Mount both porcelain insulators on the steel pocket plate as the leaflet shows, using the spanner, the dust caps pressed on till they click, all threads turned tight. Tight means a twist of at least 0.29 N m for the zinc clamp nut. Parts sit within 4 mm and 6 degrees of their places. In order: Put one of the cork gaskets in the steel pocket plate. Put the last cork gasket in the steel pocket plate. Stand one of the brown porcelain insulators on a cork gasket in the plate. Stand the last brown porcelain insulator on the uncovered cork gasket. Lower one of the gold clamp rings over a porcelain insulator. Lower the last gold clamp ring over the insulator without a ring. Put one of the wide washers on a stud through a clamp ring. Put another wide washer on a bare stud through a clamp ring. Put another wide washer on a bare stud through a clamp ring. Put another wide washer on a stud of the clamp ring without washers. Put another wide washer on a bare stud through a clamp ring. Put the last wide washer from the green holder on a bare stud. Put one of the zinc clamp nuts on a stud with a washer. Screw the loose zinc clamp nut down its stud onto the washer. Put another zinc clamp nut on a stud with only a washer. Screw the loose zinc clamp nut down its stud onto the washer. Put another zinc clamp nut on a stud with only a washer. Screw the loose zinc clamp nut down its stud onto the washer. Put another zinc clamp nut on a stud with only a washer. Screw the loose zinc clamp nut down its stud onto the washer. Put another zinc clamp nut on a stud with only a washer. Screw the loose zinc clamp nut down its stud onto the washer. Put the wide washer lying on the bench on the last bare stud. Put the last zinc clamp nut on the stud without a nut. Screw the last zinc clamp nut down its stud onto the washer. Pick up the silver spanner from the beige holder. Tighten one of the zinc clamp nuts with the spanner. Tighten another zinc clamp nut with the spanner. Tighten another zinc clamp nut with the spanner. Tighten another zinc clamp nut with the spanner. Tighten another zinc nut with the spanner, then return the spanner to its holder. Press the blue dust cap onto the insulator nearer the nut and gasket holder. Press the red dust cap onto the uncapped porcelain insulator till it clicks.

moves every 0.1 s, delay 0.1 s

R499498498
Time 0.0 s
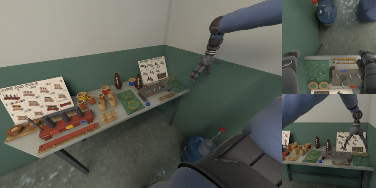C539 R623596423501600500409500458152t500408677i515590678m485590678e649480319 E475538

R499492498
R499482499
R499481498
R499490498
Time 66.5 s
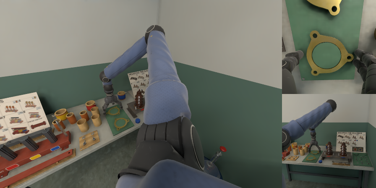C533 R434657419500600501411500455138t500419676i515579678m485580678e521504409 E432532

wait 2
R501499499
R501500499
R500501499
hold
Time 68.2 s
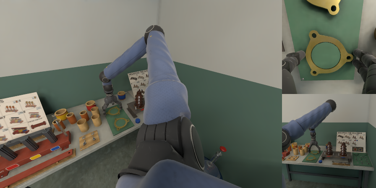C533 R434657419501600501411501455128t500426676i515576677m485578677e520504409 E432532

Rt500500502i500493502m500492502
Rt500503502i500488502m500487502
Rt500507502i500485502m500485502
Rt500508502i500487502
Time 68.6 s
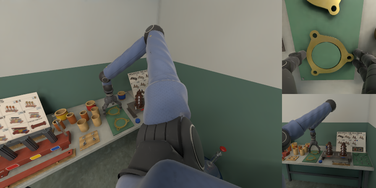C533 R434657419501600501411501455127t500427677i515575678m485577678e520504409 E432532

Rm500487502
Rt500509501
hold
hold
R502500500
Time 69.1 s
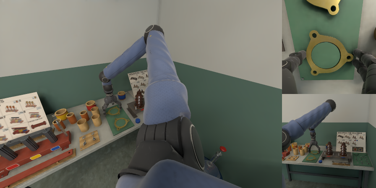C533 R434657419501600501411501454126t500427677i515575678m485577678e520504409 E432532

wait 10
R503499500
R503498500
hold
hold
hold
hold
hold
hold
hold
R502497500t500505501i500489501m500487502
Rt500504501m500488502
R502496500t500503501i500490501m500489502
R502495500t500502500
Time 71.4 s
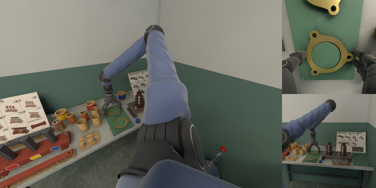C533 R434656419501600501411501454122t500428678i515572678m485573679e521503409 E432532

R502497499t500496499i500502500m500501500
Rt500495499i500505500m500505499
Ri500506499m500505498
Rt500499499i500503499m500502499
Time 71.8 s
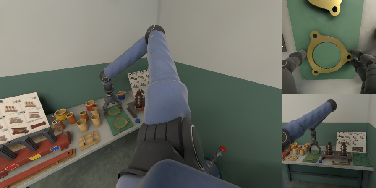C533 R434656419500600501411500455126t500424677i515573679m485574679e522504409 E432532

Ri500500499
R501499499t500507500i500494500m500494500
R501501499t500512500i500488500m500488500
R500501499t500504501i500498501m500497501
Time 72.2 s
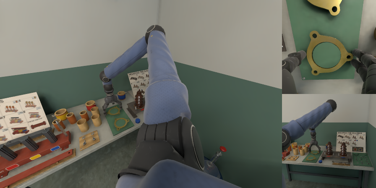C533 R435657419500600501411500455119t500429676i515570678m485570678e522504409 E432532

R500500499t500506501i500497501m500497501
Rt500511502i500493502m500494502
Rt500512501i500491501
Rt500513501i500489501m500491501
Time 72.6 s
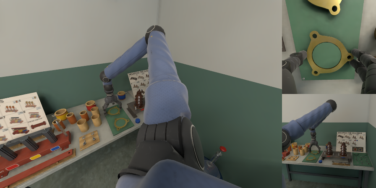C533 R434657419500600500411500455116t500430677i515570678m485569678e522504409 E432532

Rm500490501
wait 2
R501498499
R501495499
R501491498
R502485499
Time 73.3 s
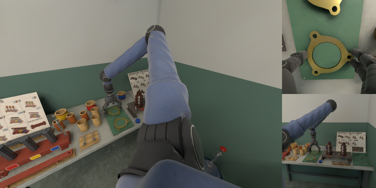C533 R435655419500600500411500455116t500430677i515570678m485569679e522503409 E432532

R507476500500498500500
R513467502500496500500
R518461504500495500500e525484490
R521458505500495500500e522473484
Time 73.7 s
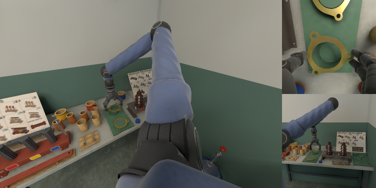C533 R441640420499600500414499449116t500430677i515570678m485569679e532497405 E432532

R523457505500494499500e522472482
R524455505500494499500e525476483
R525454506500494499500e526477482
R525454506500494499500e523477480
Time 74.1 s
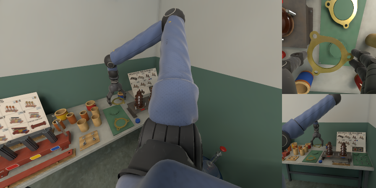C533 R450624423499600500418499442116t500430677i515570678m485569679e545486397 E432532

R525454505500493499500e522477478
R525453505500493499500e520476477
R528455506500494499500e520477476
R531458507500493499500
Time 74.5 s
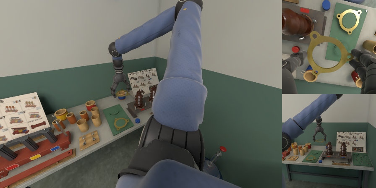C533 R463603426499600500425499433116t500430677i515570678m485569679e557475386 E432532

R537467508500493499500
R543476510500493499500
R547487512500493499500
R549494513501494499500
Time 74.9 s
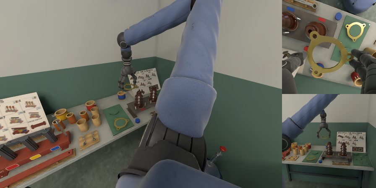C533 R479595431499600500432499426116t500430677i515570678m485569679e569470376 E432532

R550497512501494499500e521494483
R549497511500494499500e518494483
R548498512500494499500e516497485
R548501515501493499500e514498487
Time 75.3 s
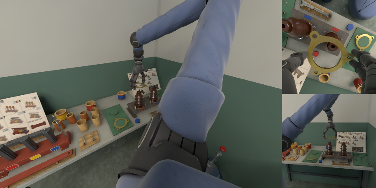C533 R503595438499600500441499419116t500430677i515570678m485569679e579467367 E432532

R547504517501493499500e511500492
R546506519501494499500e509502496
R544509521501494499500e506504500
R541510521501494500500e504505503
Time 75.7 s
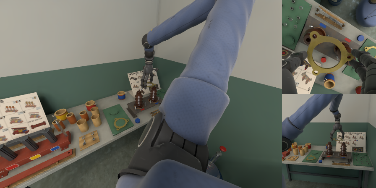C533 R521599446500600500449499414116t500430677i515570678m485569679e584467363 E432532

R533508516501496500500
R522504510501497499500
R511501505
hold
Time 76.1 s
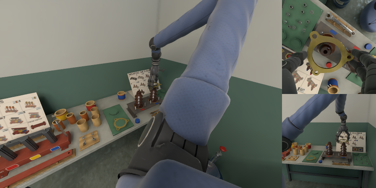C533 R531602452500600500453500412116t500430677i515570678m485568679e585468363 E432532

hold
hold
hold
R500504499
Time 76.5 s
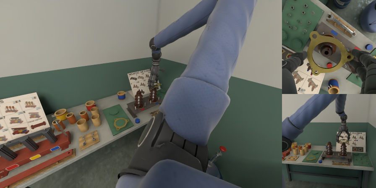C533 R531602452500600500453500412116t500430677i515570678m485568679e585468363 E432532

R501511499501501500500
R502519500501502500500
R502525500501503500500
R501528499
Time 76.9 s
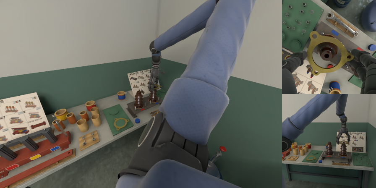C533 R532613452500600501451501413116t500430677i515570678m485568679e587473367 E432532

R500526499
R500526499
R500526498
R501525498
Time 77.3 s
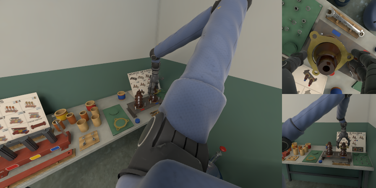C533 R532624452500600501451501413116t500430677i515570678m485568679e588479372 E432532

R501524499
R500518499
R500511498
R500504498
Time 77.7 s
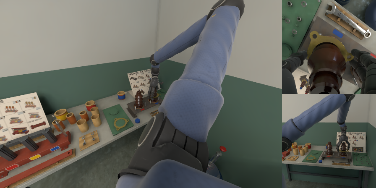C533 R532633452500600501451501413116t500430677i515570678m485568679e588484376 E432532

hold
hold
hold
R501500499
R500502499
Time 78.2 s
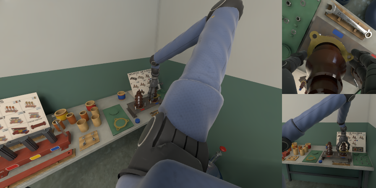C533 R532634452500600501451501413116t500430677i515570678m485568679e588484376 E432532

R499503499499500500500
R499504498498500499500
R500504498
R500502499
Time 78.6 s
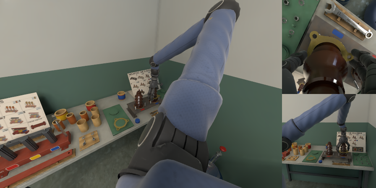C533 R531636452501600499451500413116t500430677i515570678m485568679e587486378 E432532

R501500499
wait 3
Rt500506501i500495501m500496501
Rt500501500i500500501m500500501
Rt500499500i500502500m500501500
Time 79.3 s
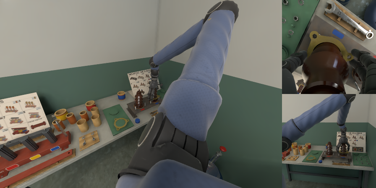C533 R532637452501600499451500413119t500429677i515571679m485570679e587486378 E432532

Rt500497500i500502500m500502500
Rt500496500i500503500m500504500
Rt500491500i500510500m500511500
Rt500480499i500518499m500519499
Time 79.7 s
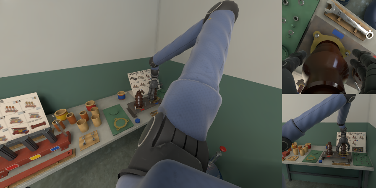C533 R532637452501600499451500413134t500422677i515578679m485578679e587486378 E432532

hold
Rt500490499
Rt500498500i500502500
hold
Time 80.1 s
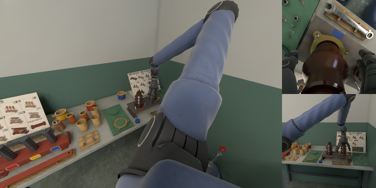C533 R532637452501600499451500413152t500408676i515591678m485591678e587486378 E432532

R500496499t500507500i500493500m500494500
R500488498t500513500i500487500m500487500
R500476498t500512500i500488500m500488500
R500460498t500504500i500500501m500501500
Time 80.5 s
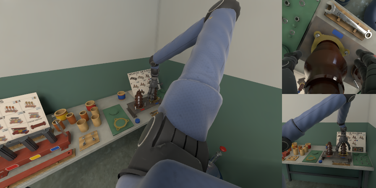C533 R532632452501600499451500413136t500420677i515578678m485579678e587483376 E432532

R500449499t500502501i500498501m500499501
R500445498t500499500i500496500m500496500
R497448497499502500500t500502499i500497499m500496499
R492452493499507500500t500503499i500498499m500497499
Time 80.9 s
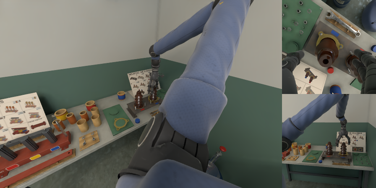C533 R531606451501600500448500415132t500422677i515576678m485576678e586472367 E432532

R483462485499515500500t500503500i500499500m500499500
R473480475499525500500t500499500i500499500m500499500
R465494468500533500500t500501501i500497501m500497501
R462501466499534501500t500501500i500499500m500499500
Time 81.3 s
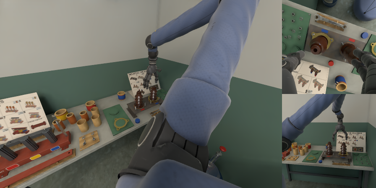C533 R518599440501600500418500442129t500423677i515574678m485574678e589471364 E432532

R462500465499535501500i500501500e510523515
R462499465499534500500i500501500m500501500e506522517
R463499466499533500500e499518517
R463500466499534500500e496516517
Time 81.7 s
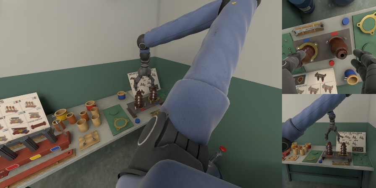C533 R504599427500600500401500485129t500424677i515575678m485575678e591479369 E432532

R463500466499534500500e493515519
R463500467499533500500e491514520
R463501467499533501500
R462509466499531501500
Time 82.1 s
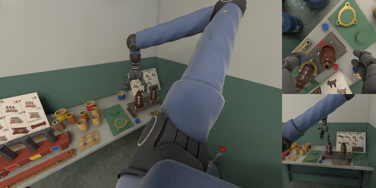C533 R485600411500600500409500542129t500424677i515575678m485575678e587484377 E432532

R461520464499528500500
R464535467499517500500
R469546472500506500500
R475547476
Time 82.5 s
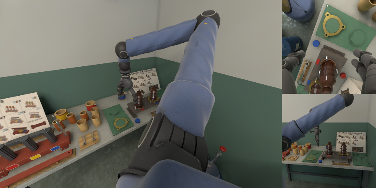C533 R472614399501600501421500561129t500424677i515575678m485575678e574496392 E432532

R478544478e476534529
R480540480e478532525
R483534483
R486529485
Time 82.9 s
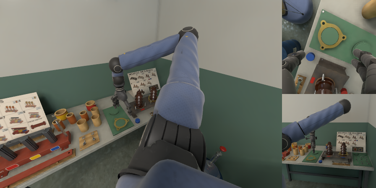C533 R463632391501600500420500561129t500424677i515575678m485575678e562509404 E432532

R487526486e485533517
R488524488e486526514
R489521489e484512509
R492513491e489507506
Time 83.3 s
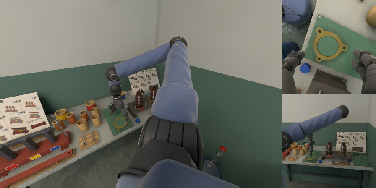C533 R457644385501600500420500561129t500424677i515575678m485575678e553518409 E432532

R496505495e499506503
Re505506501
R501498499
hold
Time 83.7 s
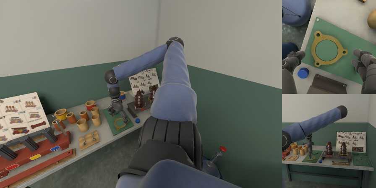C533 R456645385500600500420500561129t500424677i515575678m485575678e552518410 E432532

R500501499
R500505499
R501512499
R501517499500501500500
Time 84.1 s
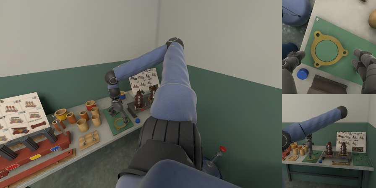C533 R456649385500600500420500561129t500424677i515575678m485575678e551520411 E432532

R501518499
R501515499
R500510499500500501500
R500505499
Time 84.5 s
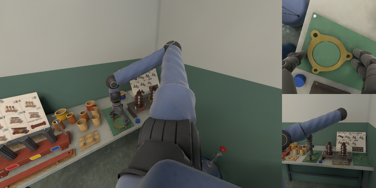C533 R457656385500600500421500561129t500424677i515575678m485575678e550524412 E432532

R500501499
hold
hold
R500500499t500505500i500496500m500496500
Rt500512500i500489500m500489500
